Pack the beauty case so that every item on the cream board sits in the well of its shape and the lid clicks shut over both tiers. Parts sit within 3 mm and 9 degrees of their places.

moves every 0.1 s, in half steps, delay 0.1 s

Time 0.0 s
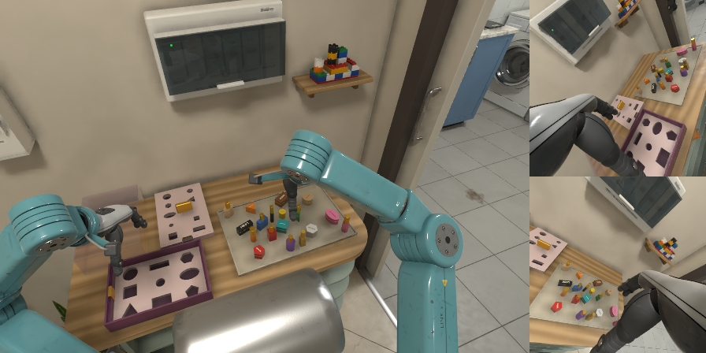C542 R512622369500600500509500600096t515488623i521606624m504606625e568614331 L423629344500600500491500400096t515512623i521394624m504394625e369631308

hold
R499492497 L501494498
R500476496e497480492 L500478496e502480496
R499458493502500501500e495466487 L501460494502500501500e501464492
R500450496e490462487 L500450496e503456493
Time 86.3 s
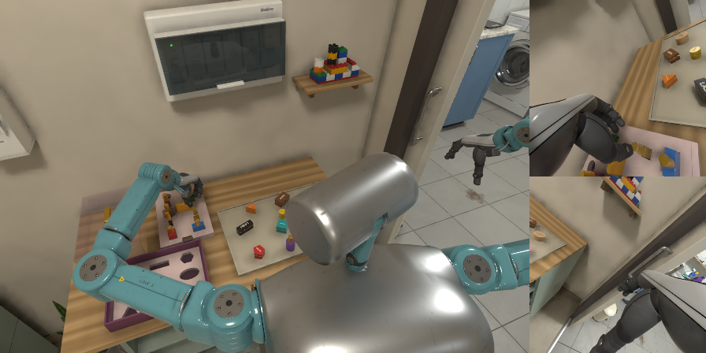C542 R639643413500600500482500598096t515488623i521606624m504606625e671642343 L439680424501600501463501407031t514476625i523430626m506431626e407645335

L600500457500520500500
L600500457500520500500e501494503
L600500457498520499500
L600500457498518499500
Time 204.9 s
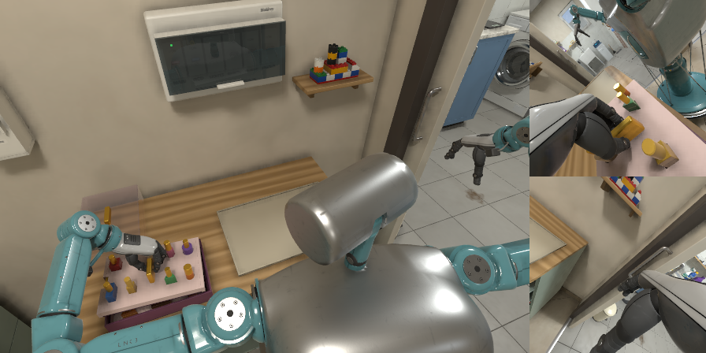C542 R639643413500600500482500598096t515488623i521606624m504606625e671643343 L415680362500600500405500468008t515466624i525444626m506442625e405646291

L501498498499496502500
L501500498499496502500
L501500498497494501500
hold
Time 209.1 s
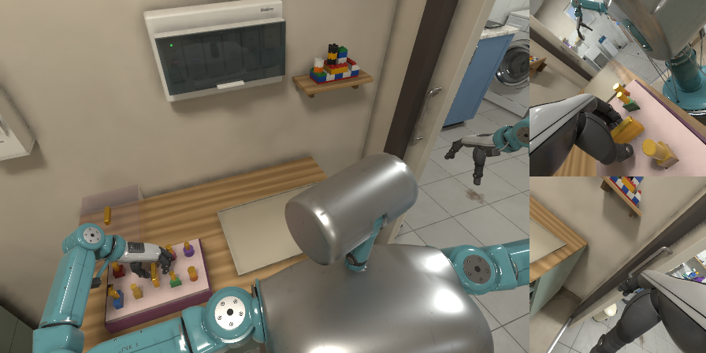C542 R639643413500600500482500598096t515488623i521606624m504606625e671643343 L416687363500600505408502462032t515477625i523430626m506430625e407647287

L494472499500496500500
L493450506500488500500
L487442514500476500500
L480448520500468500500
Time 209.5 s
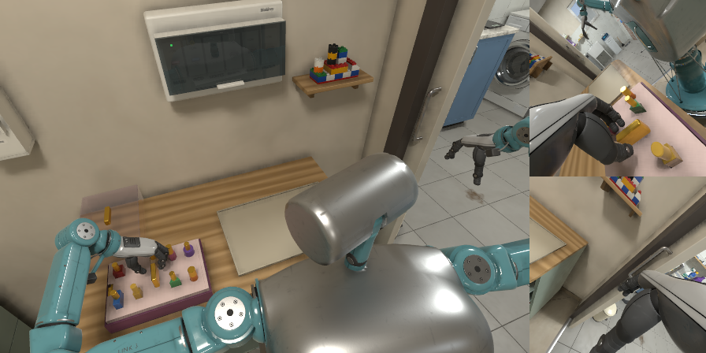C542 R639643413500600500482500598096t515488623i521606624m504606625e671643343 L415679363500600505410502457032t515477625i523430626m506430625e406647287

L477458522500464500500
L479468523500462500500e498504504
L479478521500460500500
L478482521500462500500
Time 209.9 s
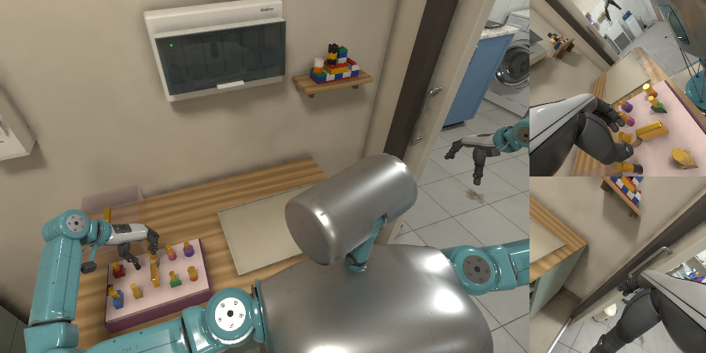C542 R639643413500600500482500598096t515488623i521606624m504606625e671643344 L410671368499600504425502434032t515477625i523430626m506430625e406646288

L478484521500462500500
L477486522500462500500
L479490523500462500500
L479492523500462500500
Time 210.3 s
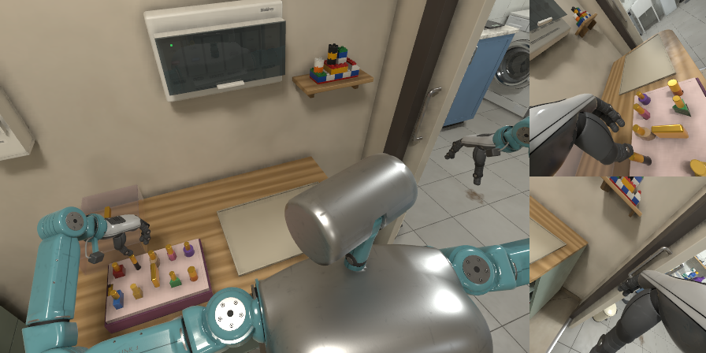C542 R639643413500600500482500598096t515488623i521606624m504606625e671643344 L405668373498600503446502416032t515477625i523430626m506430625e406646288

L478494521500462500500
L478494521500462500500
L478494521500462500500
L479496523500462500500
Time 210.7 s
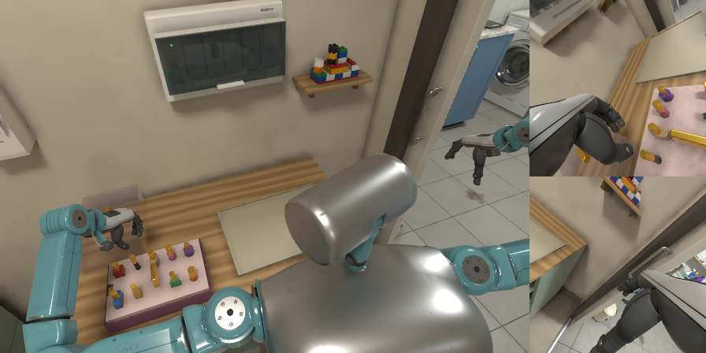C542 R639643413500600500482500598096t515488623i521606624m504606625e671643344 L400666378498600502476502403032t515477625i523430626m506430625e406645290

L479498523500462500500
L479498521500462500500
L478498521500462500500
L478498521500462500500
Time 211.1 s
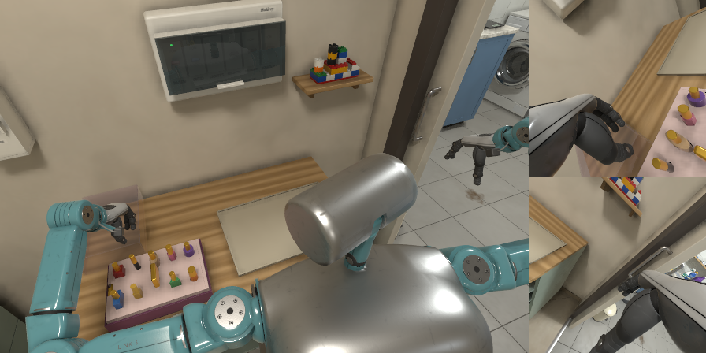C542 R639643413500600500482500598096t515488623i521606624m504606625e671643344 L396666382498600501500501400032t515477625i523430626m506430625e405644291

L477500522500462500500
L479500523500462500500
L478500521499462502500
L478500521499462502500
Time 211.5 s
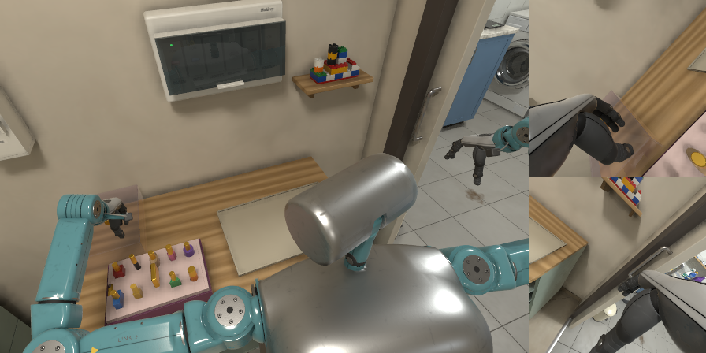C542 R639643413500600500482500598096t515488623i521606624m504606625e671643344 L391666387498600500528501404032t515477625i523430626m506430625e404643295

L477500522502462501500
L479500523502462501500
L479500521500462500500
L478500521500462500500e496488533
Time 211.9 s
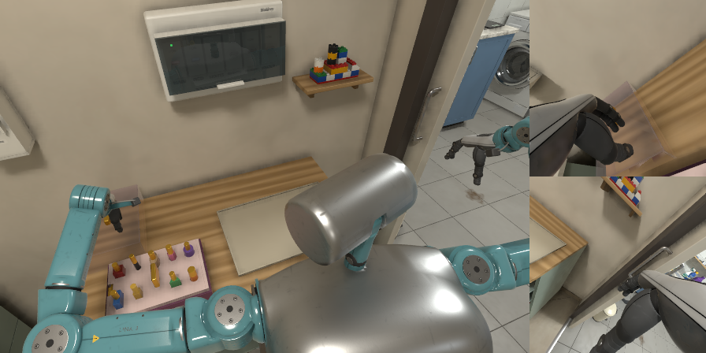C542 R639643413500600500482500598096t515488623i521606624m504606625e671643344 L386666391498600500554501416032t515477625i523430626m506430625e403642301

L477500522500462500500e496488538
L478500521500462500500e497490540
L479502523500462500500e497492540
L479500523500462500500e499490541
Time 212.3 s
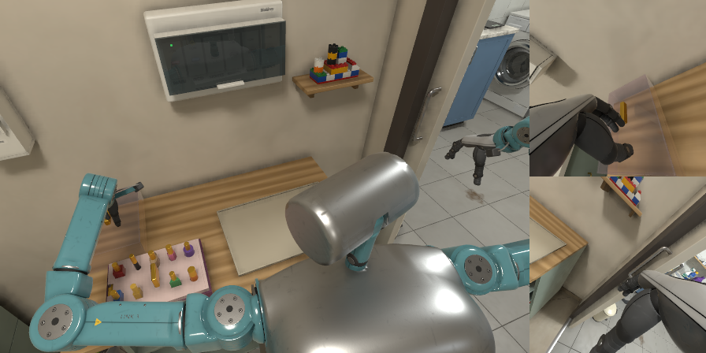C542 R639643413500600500482500598096t515488623i521606624m504606625e672642343 L381666396499600499575500434032t515477625i523430626m506430625e403640309

L478498521500462500500e501490542
L478500521500462500500e504488545
L479500523500462500500
L479500523499462502500
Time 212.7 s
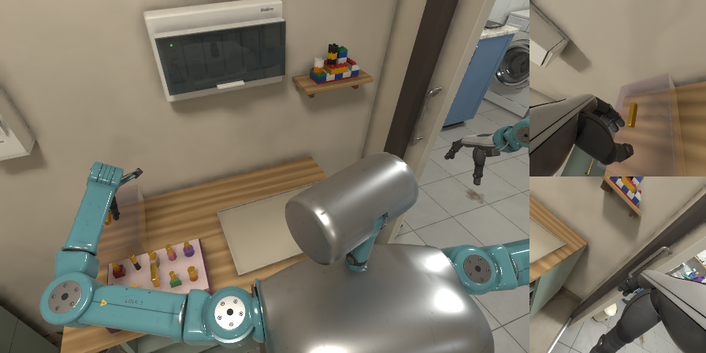C542 R639643413500600500482500598096t515488623i521606624m504606625e671642343 L376666401500600499591500458032t515477625i523430626m506430625e403638318

L478502521499462502500
L478504521502462501500
L478506521502462501500
L477506522500464500500
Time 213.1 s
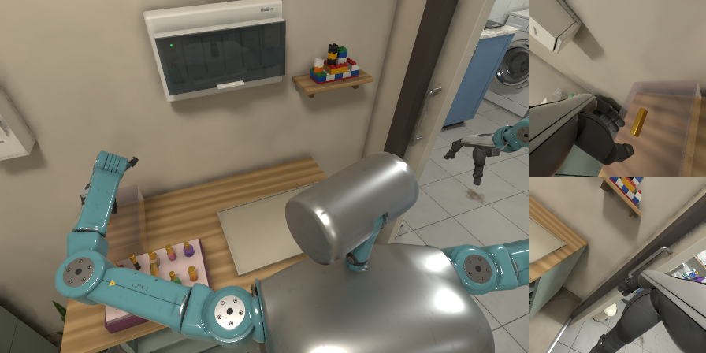C542 R639643413500600500482500598096t515488623i521606624m504606625e672642343 L372666405500600500599500485032t515477625i523430626m506430625e405636329

L479508523500464500500
L479510523499462502500
L478516521499462502500
L479522521502464501500
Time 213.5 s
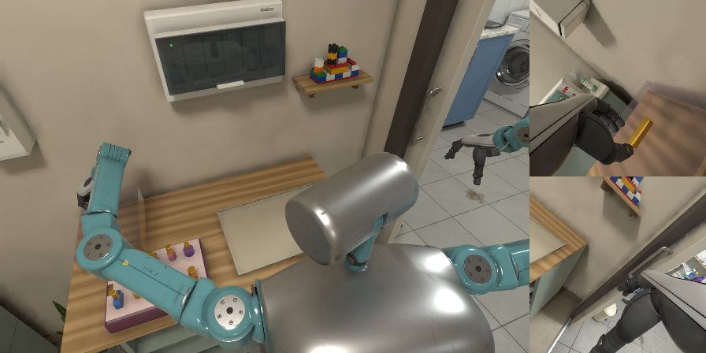C542 R639643413500600500482500598096t515488623i521606624m504606625e672642343 L367668410500600499599500513032t515477625i523430626m506430625e410635342

L484530517502470501500
L488534512499478502500
L493524506
L497510503
